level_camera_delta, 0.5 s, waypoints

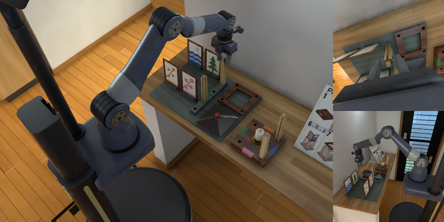R 147 1111 1174, 0 100 1, 72 1 -69, 42. Base. Camera 1298, -8 78 63, 99 11 0

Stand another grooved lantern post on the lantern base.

R500514500499501501500 B500500500
